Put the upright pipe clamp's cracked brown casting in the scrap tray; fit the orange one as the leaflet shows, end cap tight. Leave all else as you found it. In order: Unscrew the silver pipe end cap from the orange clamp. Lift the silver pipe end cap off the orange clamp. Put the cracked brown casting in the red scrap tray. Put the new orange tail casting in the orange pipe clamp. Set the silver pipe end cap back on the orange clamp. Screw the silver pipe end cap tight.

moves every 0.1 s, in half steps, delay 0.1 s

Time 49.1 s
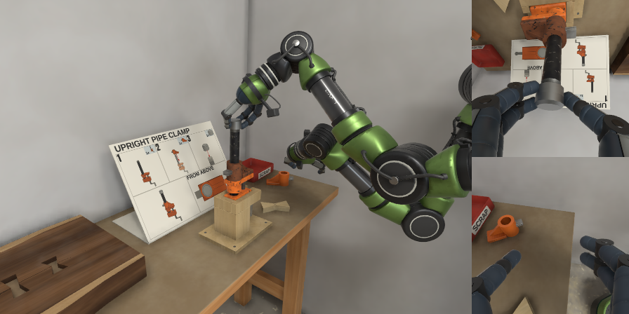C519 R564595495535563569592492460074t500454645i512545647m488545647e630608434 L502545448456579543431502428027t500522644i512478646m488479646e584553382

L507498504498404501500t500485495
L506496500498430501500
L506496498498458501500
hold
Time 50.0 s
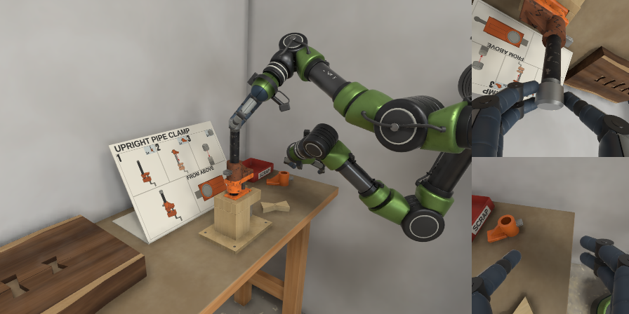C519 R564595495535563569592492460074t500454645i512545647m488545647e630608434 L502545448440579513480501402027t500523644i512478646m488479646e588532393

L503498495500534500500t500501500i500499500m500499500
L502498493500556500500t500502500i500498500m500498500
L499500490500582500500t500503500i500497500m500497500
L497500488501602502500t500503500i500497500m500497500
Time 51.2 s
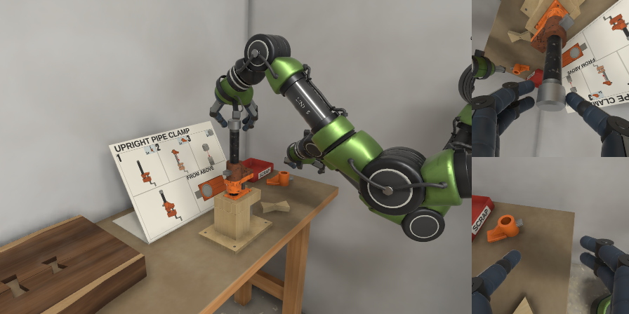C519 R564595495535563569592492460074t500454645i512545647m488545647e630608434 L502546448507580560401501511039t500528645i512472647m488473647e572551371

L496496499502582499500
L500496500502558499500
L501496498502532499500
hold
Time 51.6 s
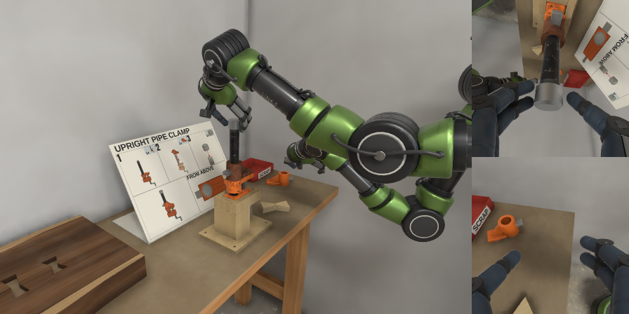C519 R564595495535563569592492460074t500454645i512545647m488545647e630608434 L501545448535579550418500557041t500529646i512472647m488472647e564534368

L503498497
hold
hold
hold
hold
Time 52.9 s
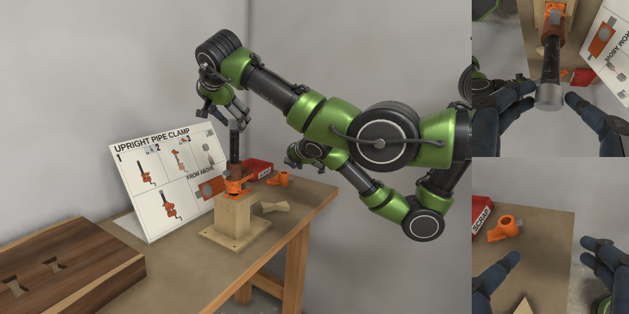C519 R564595495535563569592492460074t500454645i512545647m488545647e630608434 L501546448538579549421500561034t500525646i512475647m488475647e563531367

Lt500494498i500506498m500504499
Lt500489496i500510497m500507498
L503498497500490500500t500486495i500512497m500510497
L505498495500466500500i500513496
L507496494500442500500t500486495i500514496m500511497
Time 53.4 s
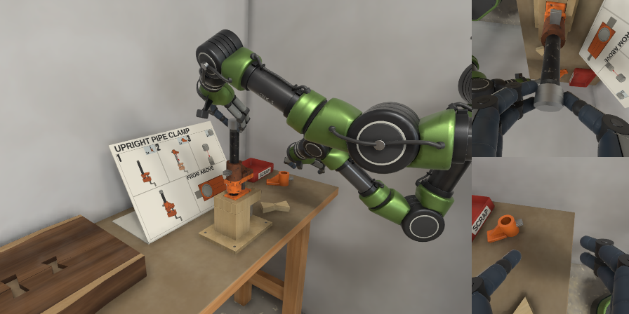C519 R564595495535563569592492460074t500454645i512545647m488545647e630608434 L501546448537579550419501559027t500522645i512476646m488478646e563532367

L509496493501424502500
L510498493501402502500t500485495i500514496
L513498494501382502500
L515498496500368500500t500486495
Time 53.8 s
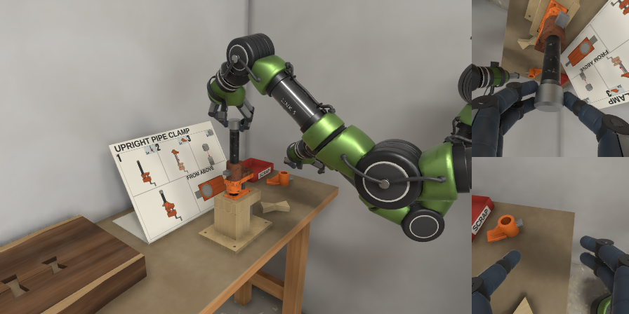C519 R564595495535563569592492460074t500454645i512545647m488545647e630608434 L501546448511579560401500517027t500522645i512477646m488479646e570548369

L515496500500362500500
L513496503500360500500
L514496505499360502500
L512496505499374502500
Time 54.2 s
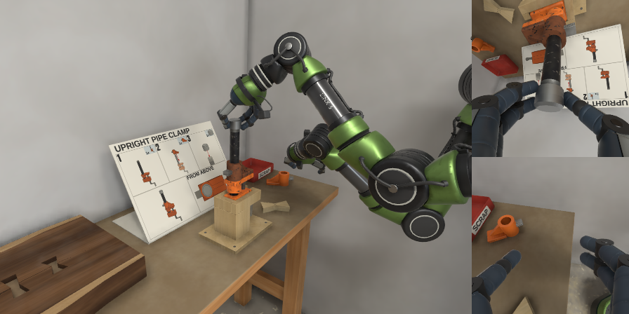C519 R564595495535563569592492460074t500454645i512545647m488545647e630608434 L502546448466579551418501443027t500522645i512477646m488479646e582555379

L510496506498390501500
L507496504498404501500
L506496500498428501500t500487496i500512497m500509497
hold
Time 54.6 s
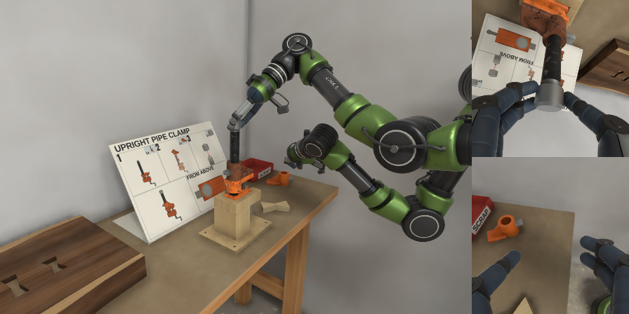C519 R564595495535563569592492460074t500454645i512545647m488545647e630608434 L502546448442579520468501405027t500522645i512477646m488479646e587542390

L505496496t500490497i500510497m500507498
Lt500492498i500509498m500505499
hold
hold
Li500508498
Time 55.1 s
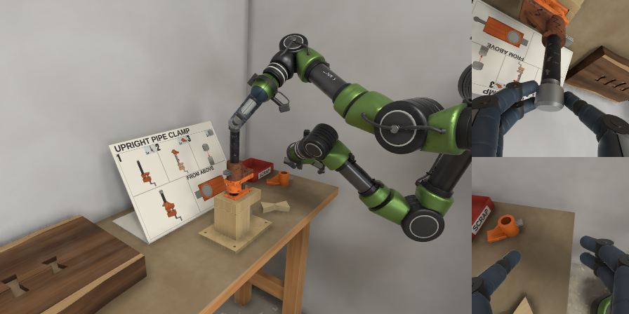C519 R564595495535563569592492460074t500454645i512545647m488545647e630608434 L502545448440579513479500402028t500522645i512477647m488478646e588533393

hold
Lt500492498m500505498
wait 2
L505496496500504500500t500495499i500505499m500503499
L505496495500512500500t500499500i500501500m500501500
L503496495500532500500t500501500i500499500m500499500
L500496492500556500500t500502500i500498500m500498500
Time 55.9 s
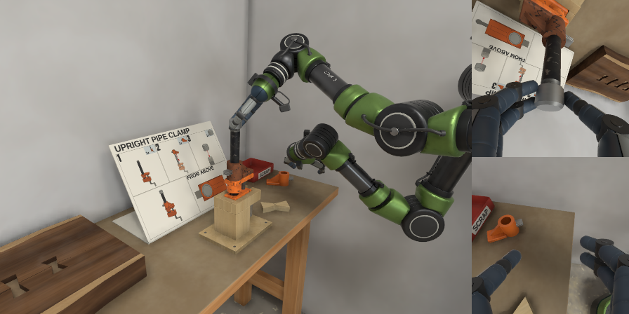C519 R564595495535563569592492460074t500454645i512545647m488545647e630608434 L503545448440579515476500403029t500523646i512476647m488478646e588534393

L499498490500582500500t500503500i500497500m500496500
L496498487500602500500t500505500i500496500m500495500
L495498489501616502500t500505500
L493496490501620502500
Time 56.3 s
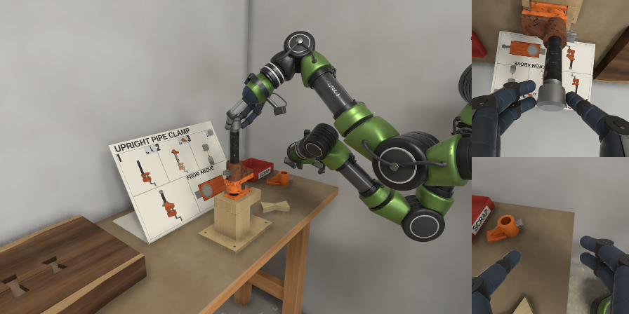C519 R564595495535563569592492460074t500454645i512545647m488545647e630608434 L502545448455580540434501425038t500528646i512473647m488474646e586549387

L493496491501622502500t500501500
L494496493502622501500m500499500
L493496496502624501500
L493496496504622499500
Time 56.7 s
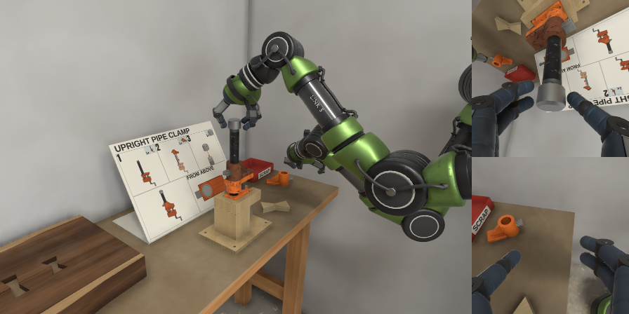C519 R564595495535563569592492460074t500454645i512545647m488545647e630608434 L502545448491580560401500485041t500530646i512471647m488472646e578555375

L493494496504608499500
L493494498504594499500
L496494499504580499500
L500496500502558499500
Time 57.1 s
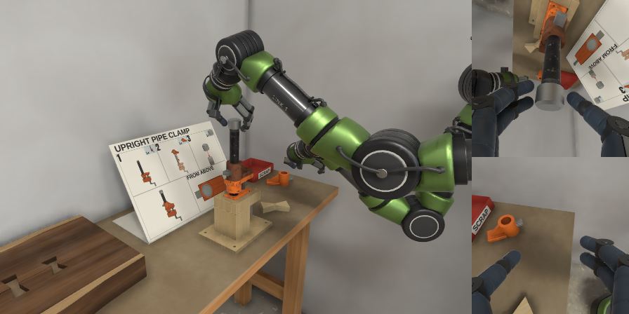C519 R564595495535563569592492460074t500454645i512545647m488545647e630608434 L501545448527579554410500545041t500530646i512471647m488472646e567543368

L501496498502532499500
L503498497
hold
hold
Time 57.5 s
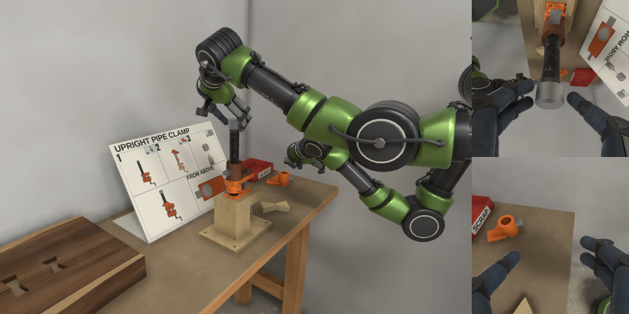C519 R564595495535563569592492460074t500454645i512545647m488545647e630608434 L501545448538579549421500561041t500530646i512471647m488472646e563531367

hold
hold
hold
L503500497
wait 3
Lt500497500i500503500m500502500
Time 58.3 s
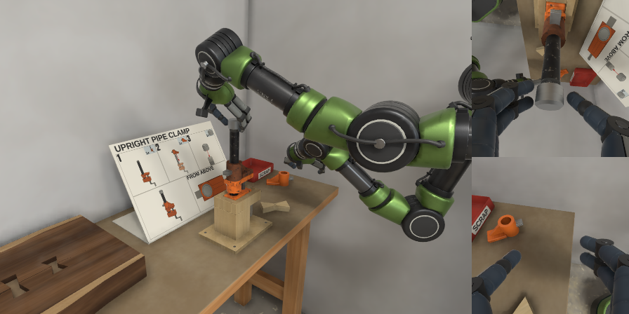C519 R564595495535563569592492460074t500454645i512545647m488545647e630608434 L501545448538579549421500561041t500530646i512471647m488472646e563531367

Lt500495500i500505500m500505500
Lt500494500i500506500
Lt500495500i500506500m500505500
Lt500498499i500502499m500501500
Lt500492497i500507498m500505499
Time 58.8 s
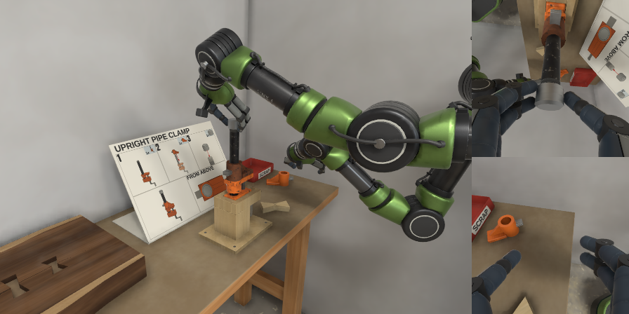C519 R564595495535563569592492460074t500454645i512545647m488545647e630608434 L501545448538579549421500561031t500524646i512476647m488477646e563531367

Lt500485494i500512496m500511497
L503498497500480500500t500482493i500515495m500513496
L507496494500454500500t500482494i500516495m500513496
L509496493500430500500t500483494
L510496493502412499500
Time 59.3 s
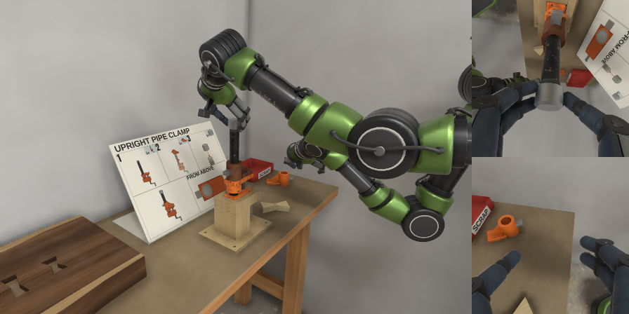C519 R564595495535563569592492460074t500454645i512545647m488545647e630608434 L501545448533579552415501553027t500522644i512477646m488478646e565536368

L513496494500392500500t500484494i500515495m500512496
L515498496501376502500
L516496500501364502500
L515496502501360502500t500485495i500514496m500511497
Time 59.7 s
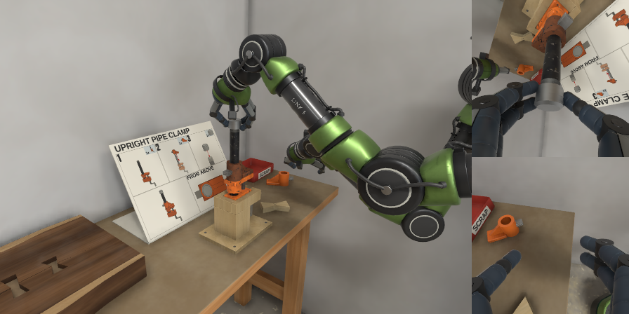C519 R564595495535563569592492460074t500454645i512545647m488545647e630608434 L502545448500579561400501499027t500522644i512478646m488479646e574553372

L514496505500358500500
L512496505498366501500
L510496506498382501500
L508496506496398501500
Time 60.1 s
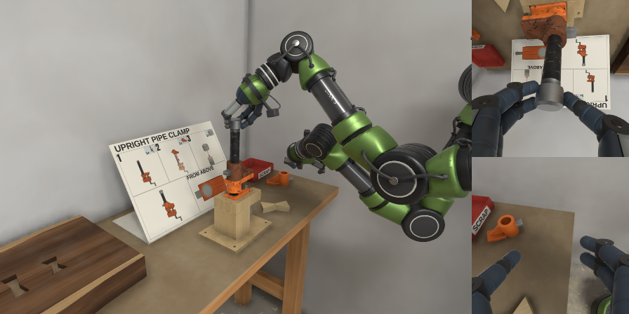C519 R564595495535563569592492460074t500454645i512545647m488545647e630608434 L502545448457579544431502428027t500522644i512477646m488478646e585552384

L507496504496416501500
L506496500498444501500i500513496
hold
L505496496500490500500t500486495
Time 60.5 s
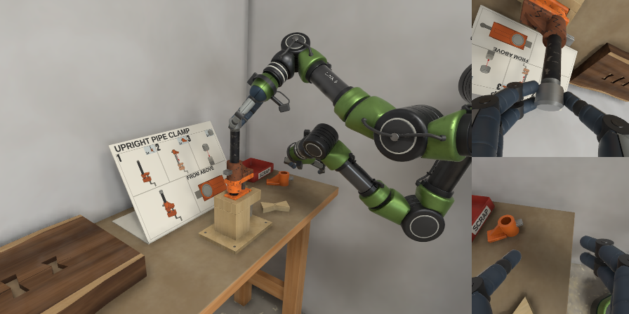C519 R564595495535563569592492460074t500454645i512545647m488545647e630608434 L502545449440579516475500403027t500522644i512477646m488478646e588535393

hold
hold
L503496497500504500500t500487496i500512497m500510497
L503496497500512500500t500494499i500505499m500504499
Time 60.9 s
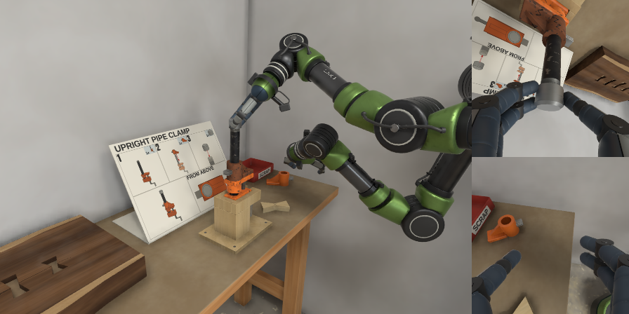C519 R564595495535563569592492460074t500454645i512545647m488545647e630608434 L502545449440579513480500402027t500522644i512477646m488478646e588532393

L502498493500532500500t500501500i500499500m500499500
L502498491500556500500t500502500i500498500m500498500
L499498490500584500500t500503500i500497500m500497500
L497498488500604500500t500503500i500496500m500496500
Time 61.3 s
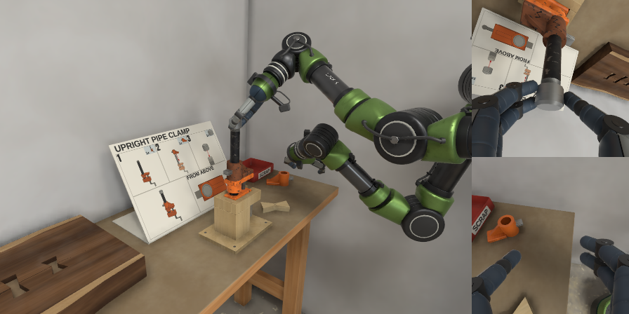C519 R564595495535563569592492460074t500454645i512545647m488545647e630608434 L503545449443579522465501406031t500524645i512476647m488477646e588540391

L494498487501616502500i500497500
L493498490501620502500t500502500
L493498491501622502500
L492498494502622501500m500499500
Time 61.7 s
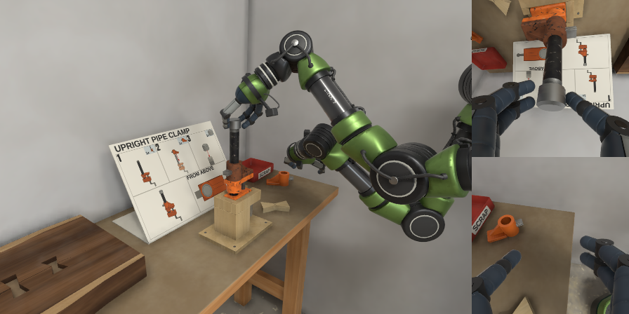C519 R564595495535563569592492460074t500454645i512545647m488545647e630608434 L502545448467579551417501444037t500527645i512472647m488473646e583554381

L492496494502624501500t500501500m500499500
L491496496504620501500m500499500
L493494496504608501500t500501500i500499500m500499500
L493494498504594499500
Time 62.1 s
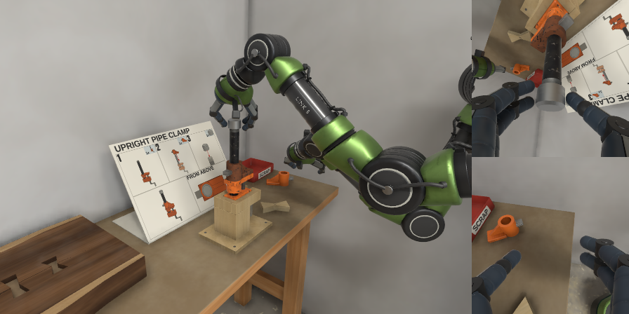C519 R564595495535563569592492460074t500454645i512545647m488545647e630608434 L502545448507580560401500511039t500529645i512472647m488472646e572551371

L496496499502582499500
L500496500502558499500
L501498498502532499500
hold
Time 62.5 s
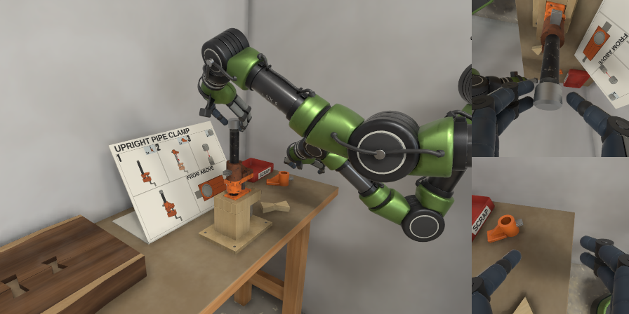C519 R564595495535563569592492460074t500454645i512545647m488545647e630608434 L501545448535579550418500557040t500529645i512471647m488472646e564533368

hold
hold
hold
Lt500496500i500505500m500505500
hold
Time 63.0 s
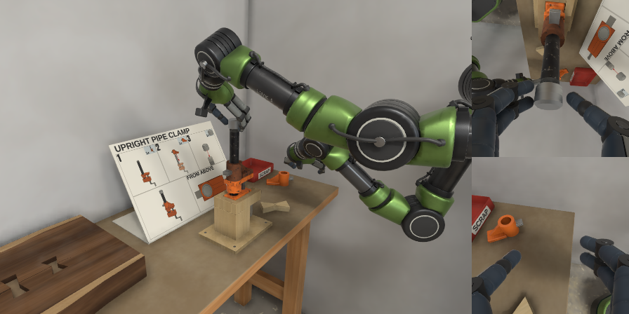C519 R564595495535563569592492460074t500454645i512545647m488545647e630608434 L501545448538579549421500561040t500529645i512471647m488472646e563530367

Lt500496500i500505500
Lt500496500i500505500m500504500
Lt500497499i500503499m500503499
L503498497t500489496i500510497m500509497
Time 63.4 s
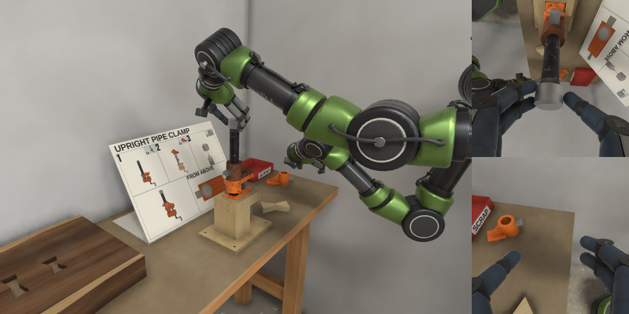C519 R564595495535563569592492460074t500454645i512545647m488545647e630608434 L501545448538579549421500561031t500524645i512476647m488477647e563530367

Lt500481492i500516494m500515494
Lt500480492i500517494m500516494
L503496497500490500500t500480492i500519494m500517494
L505496495500466500500t500479492m500518494
L507496494500442500500
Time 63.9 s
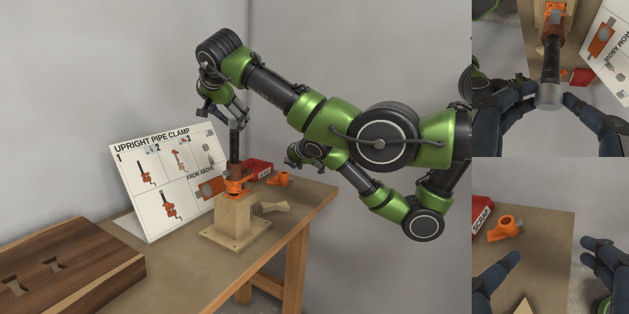C519 R564595495535563569592492460074t500454645i512545647m488545647e630608434 L501545448537579549419500559027t500522644i512477646m488478646e563531367

L509496493500426500500
L513496494500406500500
L513498496500386500500t500480492i500518494m500517494
L516496498501370502500
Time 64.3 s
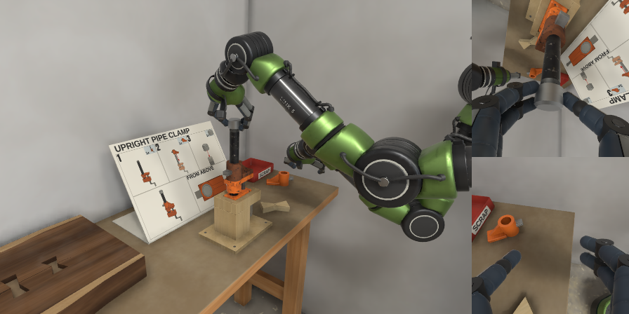C519 R564595495535563569592492460074t500454645i512545647m488545647e630608434 L501545448512579560402501519027t500522644i512478646m488478646e569547369

L516496500501362502500t500481493i500517495m500516495
L515496502501360502500
L514496505498360501500
L512496505498372501500
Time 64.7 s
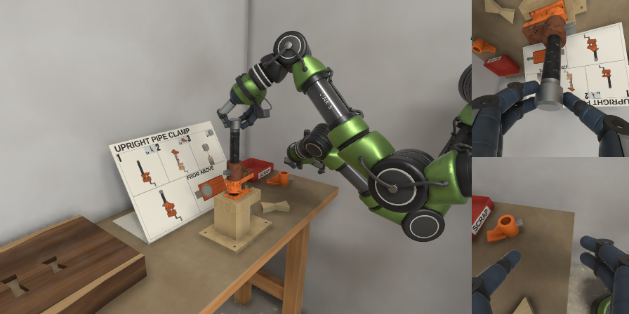C519 R564595495535563569592492460074t500454645i512545647m488545647e630608434 L502545448467579552417501444027t500522644i512478646m488478646e581555379

L512496505498388501500t500482494i500515495m500515495
L509498504498402501500t500483494
L507496502498426501500
L506496498496456501500t500483494m500514495
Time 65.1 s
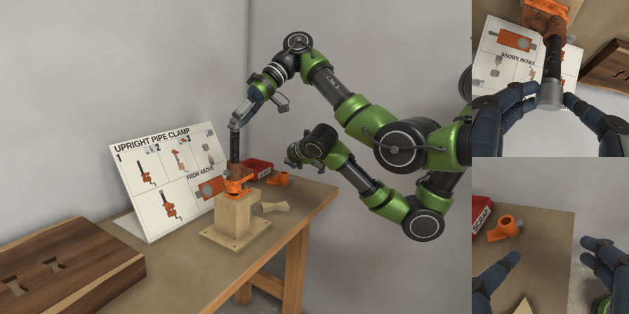C519 R564595495535563569592492460074t500454645i512545647m488545647e630608434 L502545448442579521467501406027t500522644i512478646m488478646e587542390

L505496496498480501500i500514495
hold
hold
hold
